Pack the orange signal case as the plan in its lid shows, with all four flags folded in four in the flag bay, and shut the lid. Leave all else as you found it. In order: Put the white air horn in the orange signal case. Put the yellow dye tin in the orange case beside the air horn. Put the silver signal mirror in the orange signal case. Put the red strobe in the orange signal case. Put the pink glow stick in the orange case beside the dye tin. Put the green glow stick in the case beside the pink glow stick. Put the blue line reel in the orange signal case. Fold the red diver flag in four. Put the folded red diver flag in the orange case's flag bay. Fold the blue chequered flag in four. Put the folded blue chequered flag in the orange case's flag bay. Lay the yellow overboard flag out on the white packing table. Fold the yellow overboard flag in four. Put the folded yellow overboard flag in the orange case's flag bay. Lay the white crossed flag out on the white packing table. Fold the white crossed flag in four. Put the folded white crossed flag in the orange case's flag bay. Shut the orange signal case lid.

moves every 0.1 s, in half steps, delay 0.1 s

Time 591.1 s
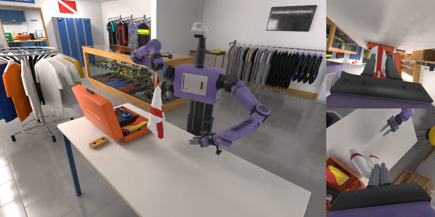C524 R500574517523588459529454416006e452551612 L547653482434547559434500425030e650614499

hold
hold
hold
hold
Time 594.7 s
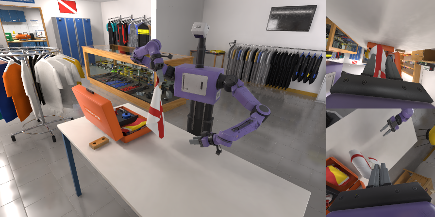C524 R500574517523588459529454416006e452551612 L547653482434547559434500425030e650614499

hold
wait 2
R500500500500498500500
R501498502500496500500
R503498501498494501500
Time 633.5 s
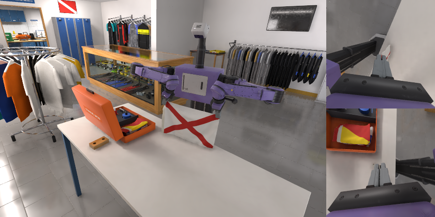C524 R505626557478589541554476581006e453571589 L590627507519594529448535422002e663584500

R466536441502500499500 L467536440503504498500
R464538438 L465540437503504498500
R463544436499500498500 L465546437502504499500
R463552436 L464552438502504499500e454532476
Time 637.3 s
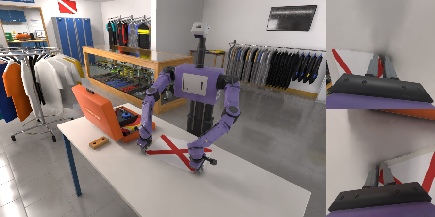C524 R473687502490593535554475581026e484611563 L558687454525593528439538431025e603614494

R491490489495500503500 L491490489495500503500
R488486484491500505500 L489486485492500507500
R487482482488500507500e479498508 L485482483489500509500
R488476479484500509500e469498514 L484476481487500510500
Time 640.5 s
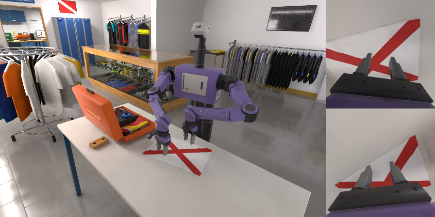C524 R504674480499600503434497575055e489609560 L548674510502600501563499422054e628610491

R554516485496456498500 L488518579499452503500e470518504
R550514487496460498500 L490516573499454503500e471518506
R544514488496464498500 L492514565498460501500e473516505
R536510490496472498500 L493510551498468501500
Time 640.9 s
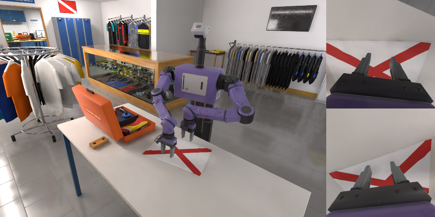C524 R512677477499600501419499558055e495609558 L546677522501600500581500441054e624612492

R525508492499480498500 L493508536498478501500
R514504496 L496504521
R506502499500494500500
hold
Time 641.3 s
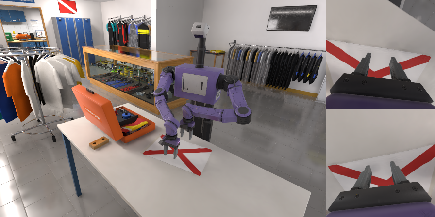C524 R516678476500600501413500549055e499609557 L545678528500600500587500451054e621614492

hold
R500500500
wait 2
R500506500 L500506500
R499512498 L498512501500498500500
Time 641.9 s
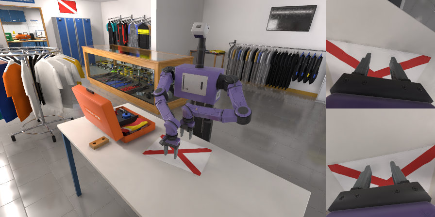C524 R516678476500600500413500549055e499609557 L546678528500600500587500451054e621614492

R499526498 L498526501
R499536498 L497536502
R499544498500498500500 L497544502e500526512
R501546497 L497546502
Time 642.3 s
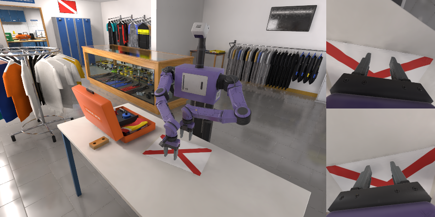C524 R516681476500600500413500549055e501610557 L545681528500600500588500452054e620615493

R498540497 L497540502
R499534498 L498534501
R499526498 L498526501
R500520500 L500520500
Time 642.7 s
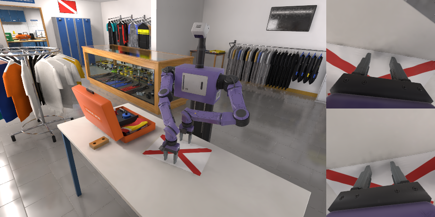C524 R516688475500600500412500548055e508610556 L545688528500600500588500452054e620619495

hold
R500506500500500500489 L500508500500498500489
Re499504503 L500506500
R500504500500500500490e492504502 L500506500500498500490
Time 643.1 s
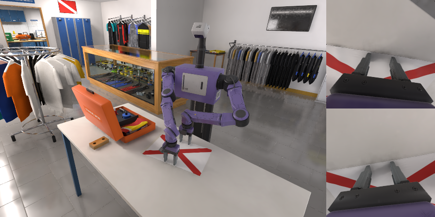C524 R516690475500600500412500548051e513609555 L545690529500600500588500452051e620620495

R500504500500500500490e489506502 L502506499500500500490
R498504501500500500490e494502501 L502506499500500500490
R498504501500500500490e497504499 L502506499500500500490
R498504501500500500490 L502506499502500499490
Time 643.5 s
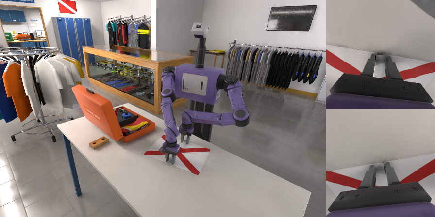C524 R516690475500600500412500548031e512610555 L545690529500600500588500452031e620620495

R500504500500500500490 L499504498502500499490
R500504500500500500490 L499504498500500500490
R500502500500500500493 L499502498500500500493
R500502500502500499494 L502500499500500500493
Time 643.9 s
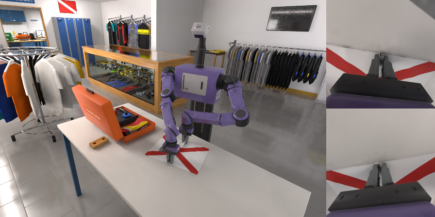C524 R516690475500600500412500547013e511610555 L545690529500600500588500452013e620620495

L502500499500500500494
R498502501500500500495 L500500500500500500494
L500500500500500500494
R498502501
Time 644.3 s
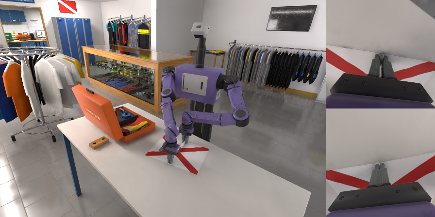C524 R516690475500600500412500547003e512610555 L545690528500600500588500452012e620620495

hold
hold
hold
R500494500 L500494500
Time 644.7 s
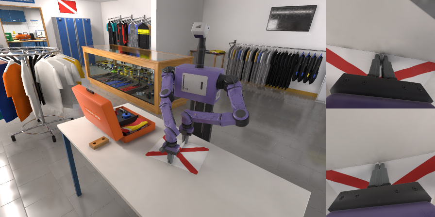C524 R516690475500600500412500547003e510611556 L545690529500600500588500452012e620619495

R500486500 L500486500e502498499
R500472500 L500472500e502492496
R498456501 L500458500e502484492
R498440501 L499440498e500476488
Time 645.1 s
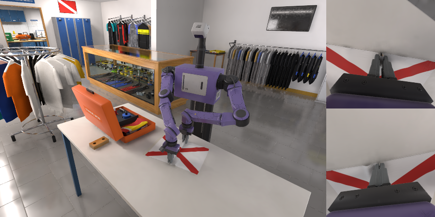C524 R516688475500600500412500547003e508611556 L545688529500600500588500452012e620619495

R498428501502502499500 L500428500
R497418502 L501418497
R497412502 L502412499500502500500
R496406505500502500500 L502406499e498450480
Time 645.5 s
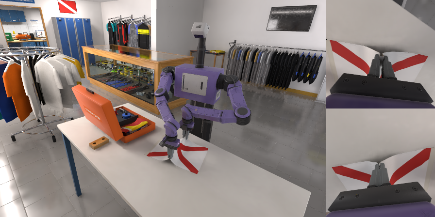C524 R516678475500600500412500548003e500609557 L545678528500600500588500452012e620615492

R495400503500504500500 L502402499500504500500e494448482
R493398504 L502400499501504497500e493446483
R492396502502504499500 L501396497499506498500e490438483
R490396503502506499500 L501398497499506498500e491436484
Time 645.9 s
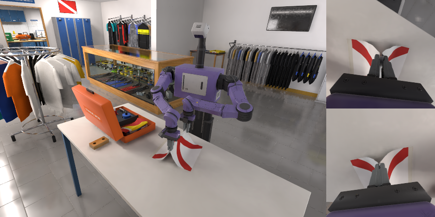C524 R515664476500600499413500550003e493604557 L545664528499600500587501451012e620606489

R489398504500508500500 L501398495499508498500e492432486
R482402506500512500500 L504404491501512497500e498438489
R476408507499518498500 L505408485498518497500e498442492
R464418510498526497500 L508418479498526497500
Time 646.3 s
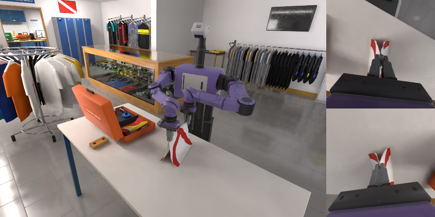C524 R514648476500600499415501553003e489598557 L545648527500600499585500448012e619596487

R456428512497532495500 L509428472497532495500
R449440516496538493500 L509442464496538493500
R447456517496540493500 L511454459496542493500
R447470520494542494500 L509470455493542492500e513492499
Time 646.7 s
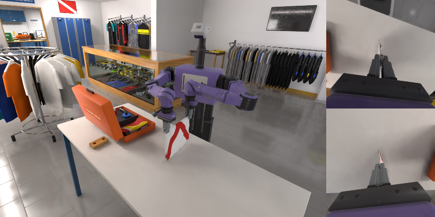C524 R508636478502600498424503565003e483593559 L546636523502600498576497435012e620589487

R448484521494544494500e445500532 L508482454494544494500
R450492522494544494500 L506492450493544495500
R451498524494544494500 L505500449493544495500
R452500526495544496500 L501498446491542496500
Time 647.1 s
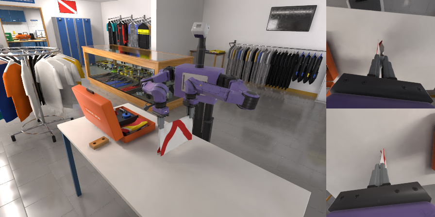C524 R500632481504600493441508580003e474592564 L548632516504600494559493419012e622589487

R455500526494544497500 L499500447493542495500
R459500529494544497500 L496500446491542496500
R462500529492544498500e454504543 L496500446491544496500
R463500531494544497500e459506540 L493500444491544496500
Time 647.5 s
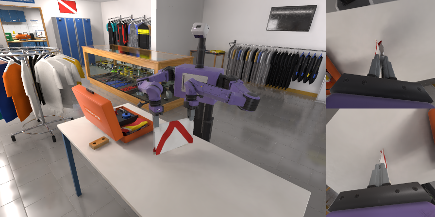C524 R493632485504599489462512592003e466592571 L547632508505599489539488409012e623591487

R465500532494544497500 L490500443492544498500
R467500531492542498500 L487500443492544498500e500534504
R472500531492542498500 L484500442490544499500e499538505
R474500531493542500500 L483500443490544499500
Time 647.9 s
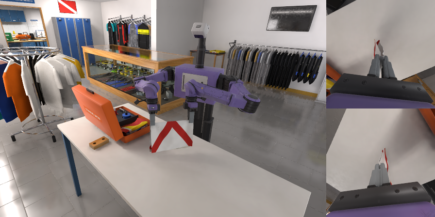C524 R487632490502599484484516597003e460593577 L546632499503599484516484403012e624594487

R477500532493544500500 L480500442491542501500
R480498533493544500500 L477500441491542501500
R482500532491544501500e474496539 L475500441491542501500
R484500532491544501500e478498534 L471500443489544502500e491526505
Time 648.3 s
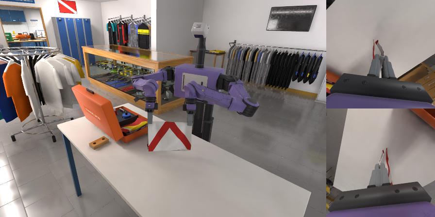C524 R483632495498598479507521598003e455592584 L543632490499598480493480402012e623600488

R486500531492544502500e480496533 L468500442490544503500
R489500532492544502500e482490529 L465498444490544503500
R492500530492544502500e487490521 L465500444490544503500
R494500529492544502500e490490518 L461500446490544503500
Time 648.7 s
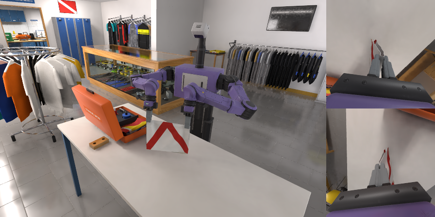C524 R481632500492597476529526592003e452591589 L538632482493597476471475408012e622604489

R497498527493544504500 L459500445491544505500e481522507
R499498526493544504500 L455500447493544504500e483510503
R501500525493542504500 L455498447491544505500
R503500524495540503500 L457498454491540505500
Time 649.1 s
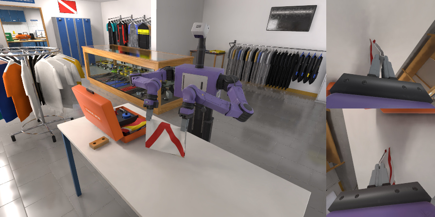C524 R480632504484595474549530582003e450590592 L531632473485596475451471418012e618608490

R502500520495536503500 L461498461494536506500
R503500517497528502500 L468498470496528505500e487494498
R502500511499520503500 L478500478498520504500e495488496
L486500488497512502500
